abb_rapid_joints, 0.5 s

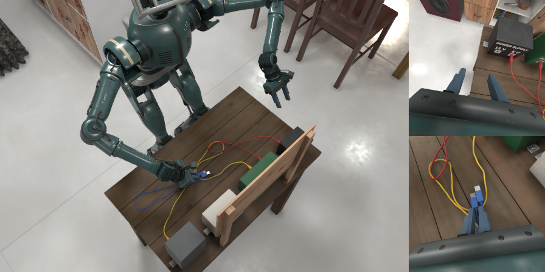R joints 83 59 -108 87 -56 45 -66, 508 -253 820, 16 56 -81, 96 -28 0, 10. L joints 102 54 -114 112 -124 58 71, 546 243 923, 60 0 -80, 0 -100 0, 50. Torso joints 362. Base. Camera 984 -654 2246, -36 34 -87, 69 73 0
T_ROB_R: MoveAbsJ [83.3,58.9,-107.9,86.7,-56.5,45.1,-66.1], vmax, fine, tool0;
T_ROB_R: g_MoveTo 9.6;
T_ROB_L: MoveAbsJ [102.2,54.2,-113.9,111.7,-124.3,57.6,70.9], vmax, fine, tool0;
T_ROB_L: g_MoveTo 50.3;
Set_torso [361.7];
Set_base [0.0,0.0,0.0];

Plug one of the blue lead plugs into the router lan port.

T_ROB_R: MoveAbsJ [83.2,59.0,-107.9,86.7,-56.5,45.0,-66.1], vmax, fine, tool0;
T_ROB_R: g_MoveTo 0.0;
